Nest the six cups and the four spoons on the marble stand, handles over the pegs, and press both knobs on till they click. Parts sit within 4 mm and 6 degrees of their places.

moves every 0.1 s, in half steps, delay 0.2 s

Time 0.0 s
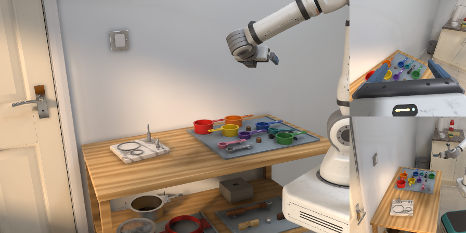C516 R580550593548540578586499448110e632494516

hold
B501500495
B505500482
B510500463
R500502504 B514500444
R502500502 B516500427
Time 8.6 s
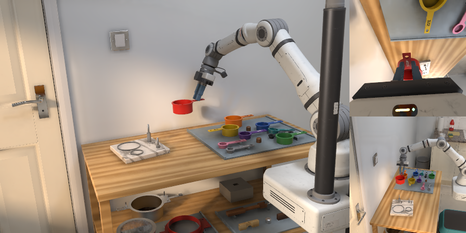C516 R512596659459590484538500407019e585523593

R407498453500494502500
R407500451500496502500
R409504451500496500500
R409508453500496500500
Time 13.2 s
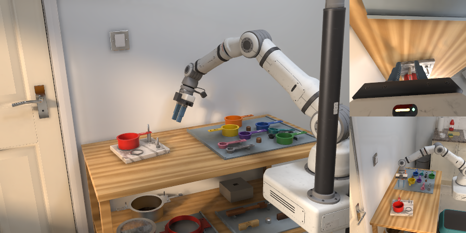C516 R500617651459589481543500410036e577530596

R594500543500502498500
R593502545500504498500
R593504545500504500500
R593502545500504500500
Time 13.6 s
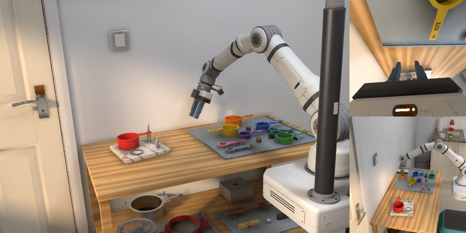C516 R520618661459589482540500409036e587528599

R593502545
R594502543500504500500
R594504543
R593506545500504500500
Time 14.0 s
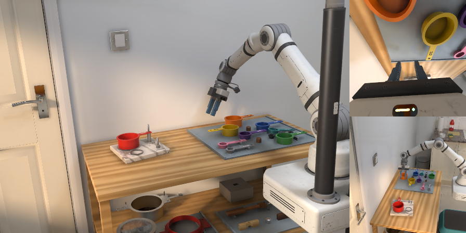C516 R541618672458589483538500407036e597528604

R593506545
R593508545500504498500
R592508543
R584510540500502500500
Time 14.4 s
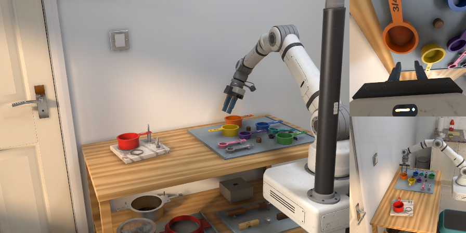C516 R561620682458589484535500407036e607531609

R576512537500504500500
R559516529
R542520519
R521516508
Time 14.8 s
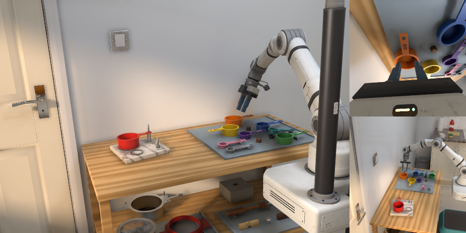C516 R579622690457589485533500406036e615536615

R506510503
hold
R498502500
hold
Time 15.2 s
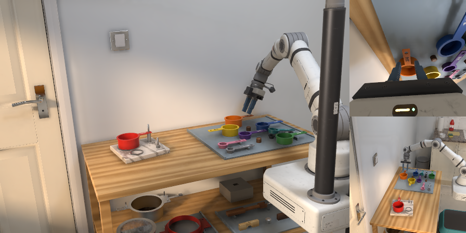C516 R582625692457589485533500406036e616538616

hold
hold
R500508500
R502516500500502500493
R500518500
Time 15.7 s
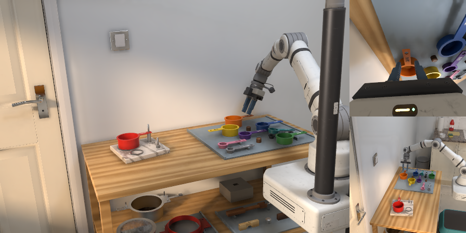C516 R582625692458589485533500406036e616538616

R500514500500500500500
hold
hold
R500500500500500500482
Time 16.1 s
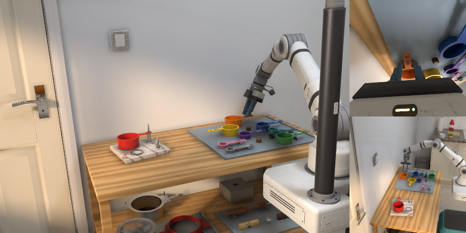C516 R582629692457589485532500405029e616539617

hold
hold
hold
hold
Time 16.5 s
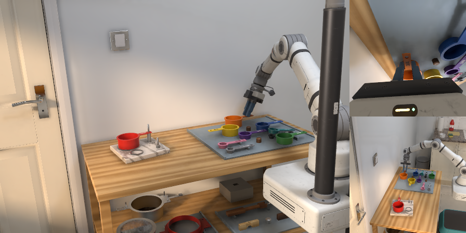C516 R582629692457589485532500405019e616539617

hold
R498476498
R496448498
R483426490
R468418484
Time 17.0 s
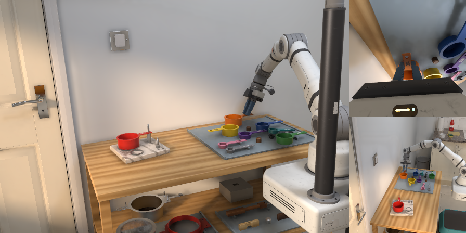C516 R582624692458589485532500405019e616537615

R448420476500498500500
R433428468500496500500
R420442461
R412454458500496502500
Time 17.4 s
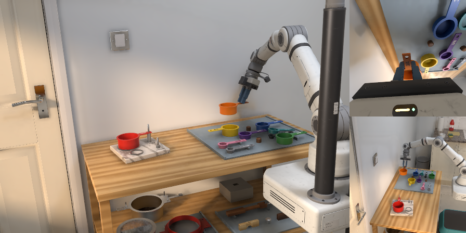C516 R572607687458590485534500406019e611529608

R408466455
R407474455500496500500
R407478455
R405482455500496502500
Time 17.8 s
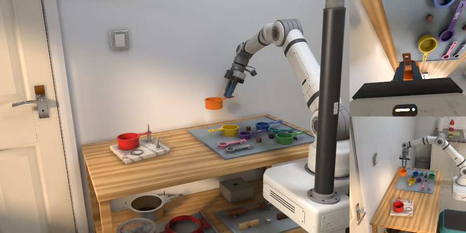C516 R552599677458590484536500407019e603523601

R405488453
R405492453500496500500
R405494453
R405496455500496502500
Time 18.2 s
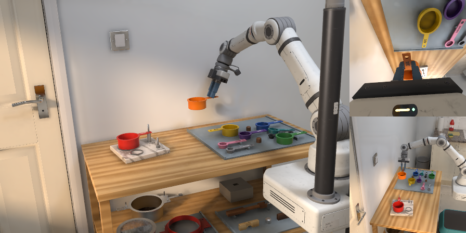C516 R531597667459590483538500408019e594522596

R405498455500496502500
R405500453
R405502453500498500500
R405502453500496502500
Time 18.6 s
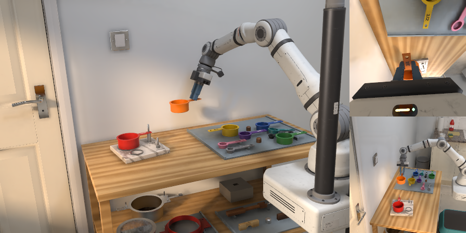C516 R510596656459590482541500409019e584523592

R405506453500496502500
R405506453500496500500
R405508453
R405512455500498502500
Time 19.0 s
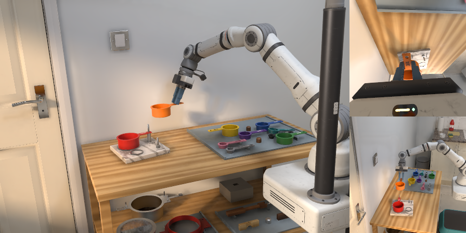C516 R490597646460590481543500410019e574528590

R407518455500496502500
R408522455
R416530458500498502500
R430538464500498502500
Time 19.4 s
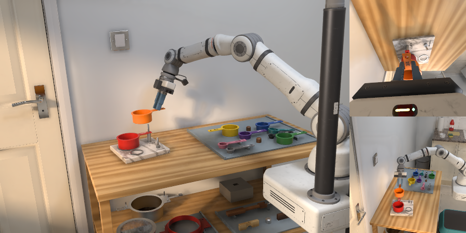C516 R469601636461590480545500411019e562537588

R452542476
R473542487500498500500
R491528495
R498512500
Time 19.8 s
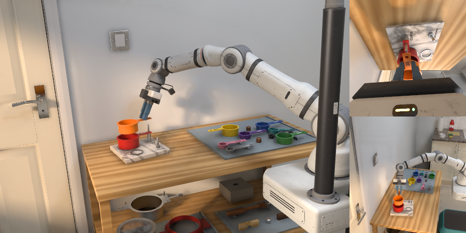C516 R458610630461590479547500412019e554546587

R502502500
hold
R500500500
hold
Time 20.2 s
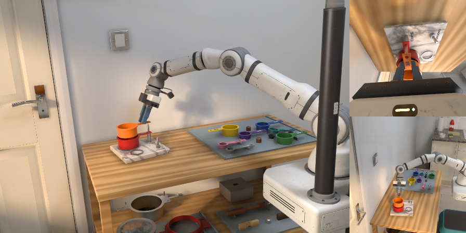C516 R458612630461590479547500412019e554546587

hold
R500502500
R502506500498502502500
R502510500
R502512500
R500522500
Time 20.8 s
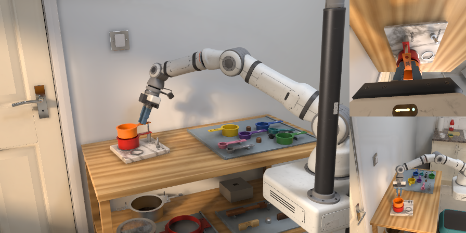C516 R458613630460589479546499411019e554546587

R500530500
R500532500
R500530498
R500522498
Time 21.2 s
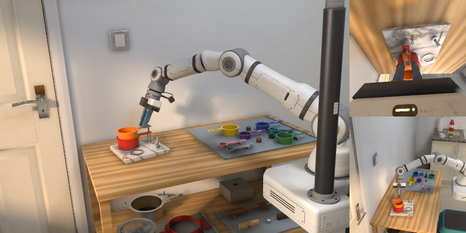C516 R458619631460589479546499411019e553548588

R500512500500500500512
R500504500
hold
hold
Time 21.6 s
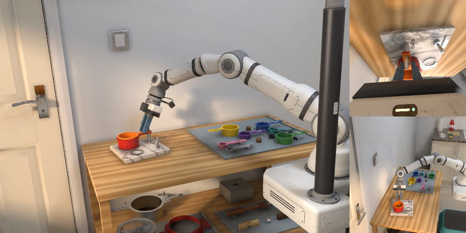C516 R458623630460589479546499411020e553549588

hold
hold
R500496500
R502474500500502500500
R506452501500506500505
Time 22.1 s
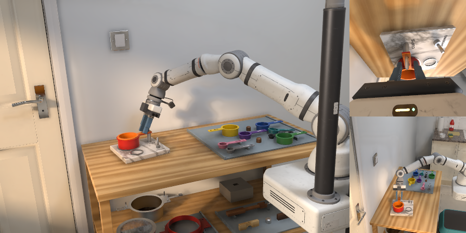C516 R458623630460589478546499411031e553549588

R518444504500518500500
R528452505500532498500
R534464506500538498500
R534474506500538500500
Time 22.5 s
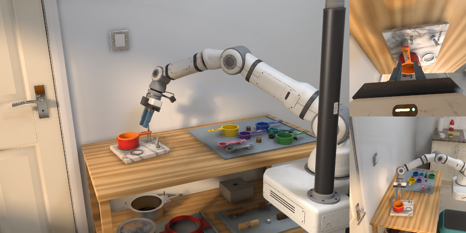C516 R460614631458589483537499407035e557540585

R533482508500538500500
R535486508500538500500
R536490506500538498500
R533492508500538498500
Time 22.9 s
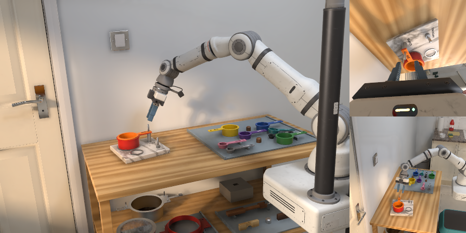C516 R468608633455589495509499400036e564528580

R533494508500538500500
R534494506500538500500
R534496506500538498500
R534498506500538498500
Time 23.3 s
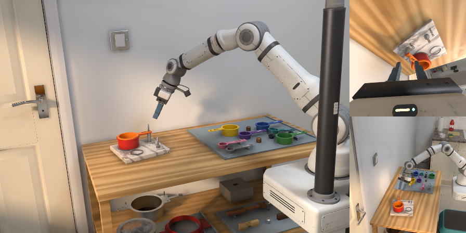C516 R475607634456589508479498402036e570521576

R533498508500538500500
R533496508500538500500
R534498506500538498500
R534500506500538498500
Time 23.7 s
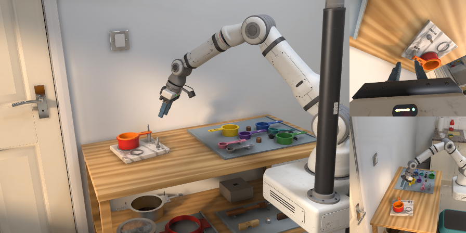C516 R483607636460590520452498412036e573517572

R534502506500538500500
R533502508500538500500
R533500508500538500500
R533502508500538498500
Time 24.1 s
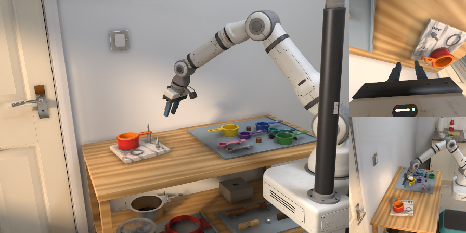C516 R490607637468590530429498429036e575514570

R534502506500538498500
R534502506500540500500
R536502506500540500500
R533504508500538500500
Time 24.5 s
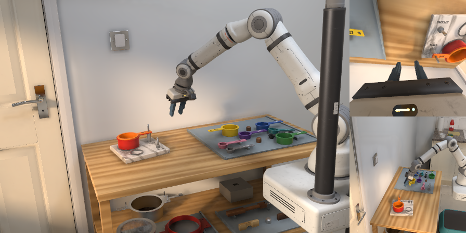C516 R497607639479590538412499452036e576513568

R533504508500538500500
R533504508500538500500
R534504506500538500500
R534504506500538498500
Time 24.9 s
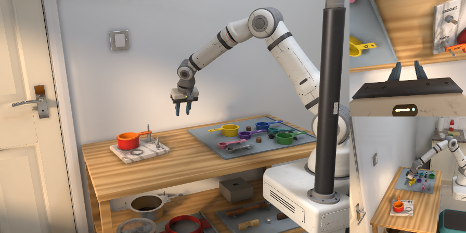C516 R505608641490590542402499480036e576513568

R535504508500538498500
R535506508500538500500
R533506508500540500500
R534506506500540500500
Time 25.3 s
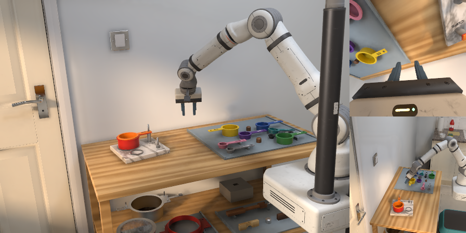C516 R513610643504590543401499512036e576513569

R534508506498538500500
R535508508498538500500
R533508508500538500500
R534508506500538498500
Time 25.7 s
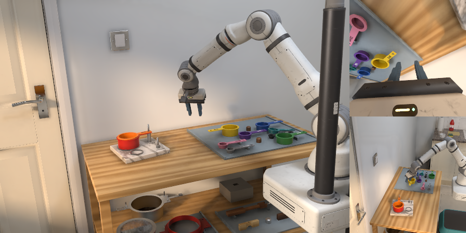C516 R520611644515591540407499537036e575515571

R536510506500538498500
R535512508500538500500
R533512508500538500500
R534512506500538500500
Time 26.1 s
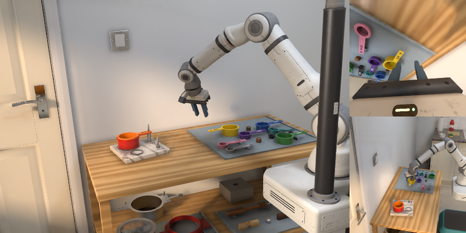C516 R527613646526590533422500562036e574517575

R534516506500538500500
R535518508500538500500
R533524508500538500500
R534530506500536500500
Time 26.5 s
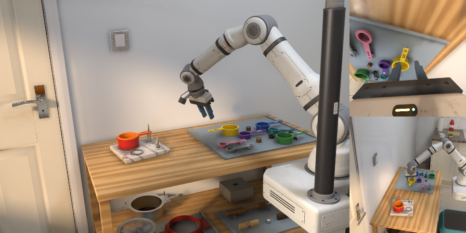C516 R534616647535591524443500582036e574520579

R526538505500528500500
R520542504500520500500
R510532501500512500500
R504514498
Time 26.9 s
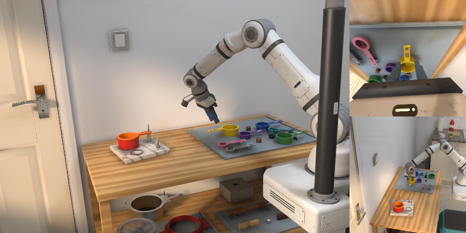C516 R541624649539591515465500593036e573524584

R500504498
hold
hold
R500500500
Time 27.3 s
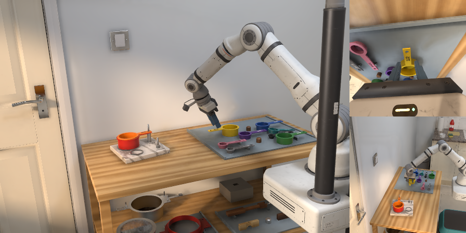C516 R542627649540591514468500595036e573525585

hold
hold
R500508500
R498518500500500500493
R498518500
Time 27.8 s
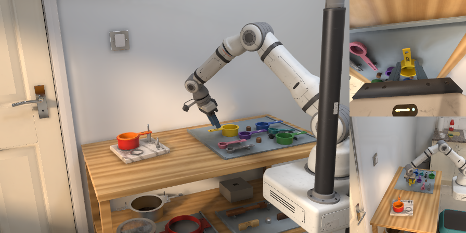C516 R541628649540591514468500595036e573525585

R500512500
R500506500
hold
R500500500
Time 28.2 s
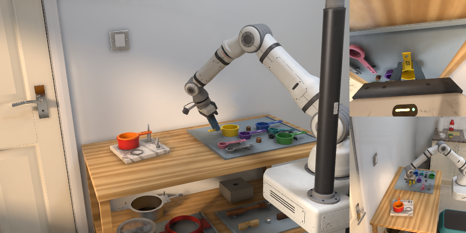C516 R541631649540591514468500595029e572527586

R500500498500500500482
hold
R500500500
hold
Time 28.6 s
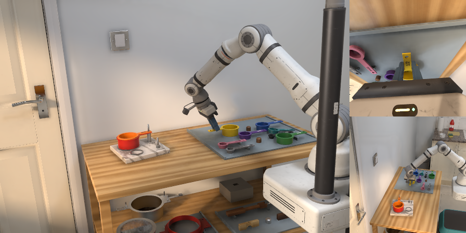C516 R541631649540591514468500595020e572527586

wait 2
R500476500500498500500
R496450500500496500500
R488428497500486500500
R478424496500476500500
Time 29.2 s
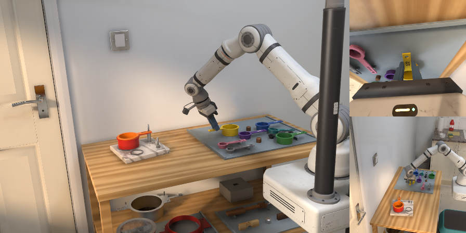C516 R541626649540591514466500594019e573524585

R471434493500468498500
R469450492500464498500
R468462494500464500500
R468468494500464500500
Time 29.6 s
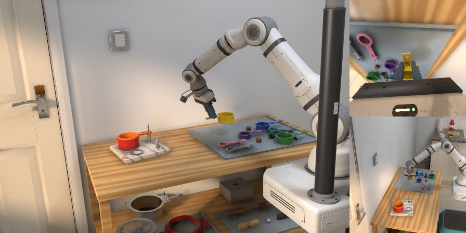C516 R536613648537590522449500586019e575519578

R469476492500464500500
R467480492500462500500
R466482494500462500500
R466484494500464500500
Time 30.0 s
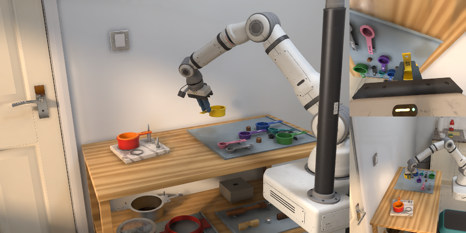C516 R529607646529591531427500569019e576515573

R467486492500464500500
R469488492500464500500
R469490492500464500500
R467490492500462500500
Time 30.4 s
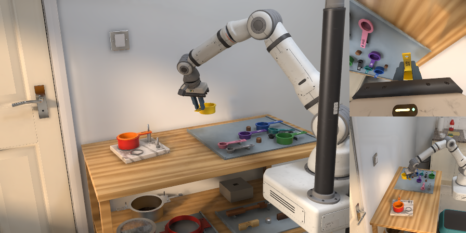C516 R522603645519591538411500546019e577513570

R467490492500462502500
R469492492500464502500
R468496494500464500500
R468496494500464500500
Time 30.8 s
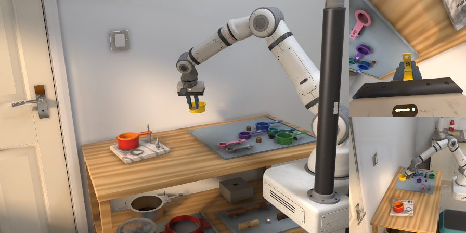C516 R514601643506591542401499516019e578512568

R469496492500464500500
R469496492500464500500
R467496492500462500500
R466496494502462500500
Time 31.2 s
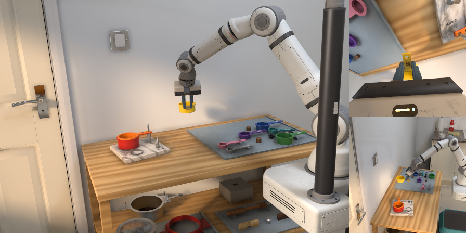C516 R508601641496591542400500491019e578511567

R469498492502464502500
R469500492500464502500
R469498492500464500500
R468498494500464500500
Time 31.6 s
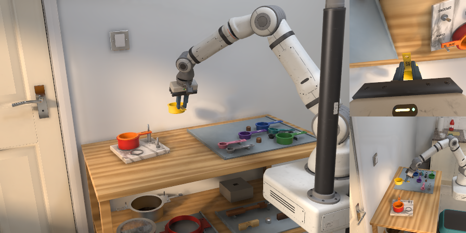C516 R501601640484590540407499464019e578511567

R469500492500462500500
R468500494500462500500
R466500494500464500500
R467502492500464500500
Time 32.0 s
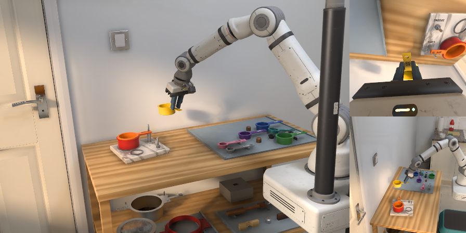C516 R494600638474590534421500439019e577512568

R469502492500464500500
R469500492500462502500
R468502494500462502500
R468502494500464500500
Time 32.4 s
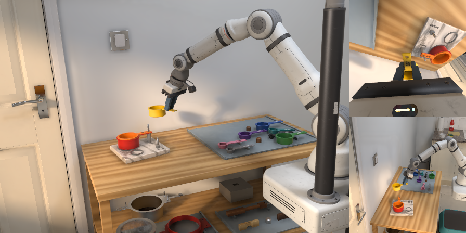C516 R485601636464590524443499418019e575515570

R469502492500464500500
R469502492500462500500
R469502492500462500500
R467504492500464500500
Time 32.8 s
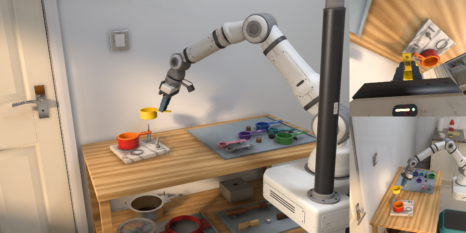C516 R479601635460590515465499406019e571519574

R467506492500464502500
R469506492500464502500
R468508494500464500500
R469508492500462500500
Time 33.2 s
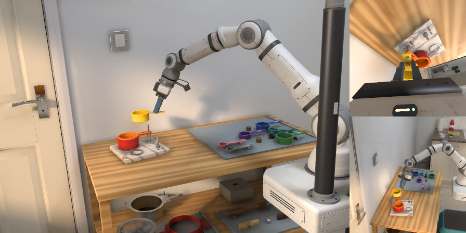C516 R472602633457590503492499400019e567525578

R469510492500462500500
R469510492500464502500
R467514492500464502500
R468520494500466500500
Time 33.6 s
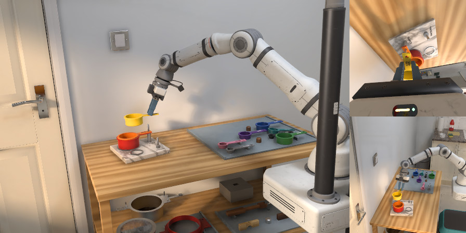C516 R465604632458590491521500402019e560534582

R474530495500470500500
R480536496500478502500
R488526497500488502500
R496512498
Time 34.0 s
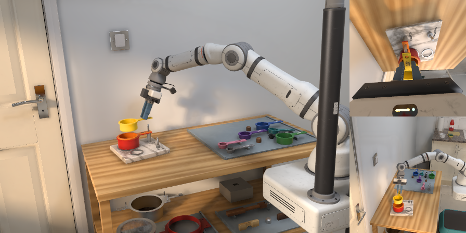C516 R459610631461590481544500410019e554545587

R500502500
R502502500
hold
hold
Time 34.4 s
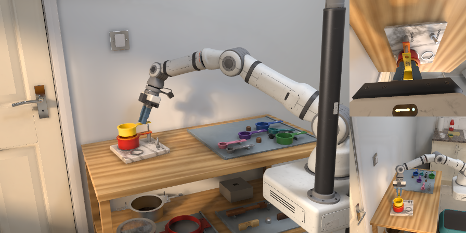C516 R458612630461590480547500412019e553547587

hold
R500502500
R500506500
R500510500
R500512500
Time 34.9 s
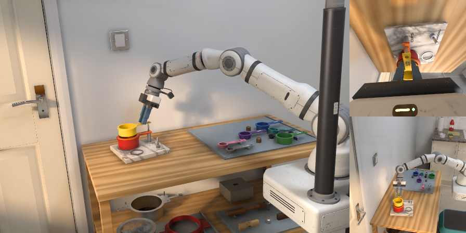C516 R458613630461590480546500411019e553547587

R500518500
R500524498
R500528498
R500526500
